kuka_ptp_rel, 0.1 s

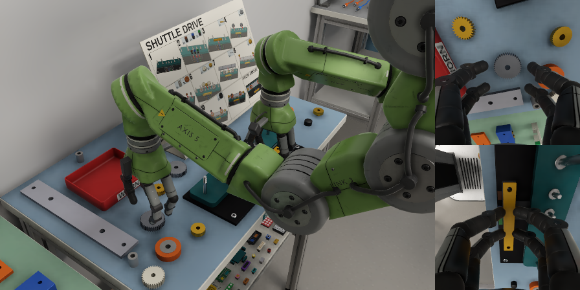R joints -29 -44 79 67 46 -128 72, 353 -47 946, -2 0 -100, 100 3 -2, 9, tips 18 -10 145, 18 15 145, -18 14 145, -18 -11 145. L joints 2 -9 43 74 52 -137 35, 481 211 934, 0 0 -100, -97 26 0, 54, tips 18 35 146, 18 -35 147, -18 -35 147, -18 35 147. Torso joints 827. Base. Camera 35 637 1530, 45 -67 -59, -82 -57 2

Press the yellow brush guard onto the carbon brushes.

R: PTP_REL {A1 0.03, A2 0.15, A3 -0.43, A4 0.00, A5 -0.28, A6 0.45, A7 -0.32}
R: GRIP(0.0)
L: GRIP(54.1)
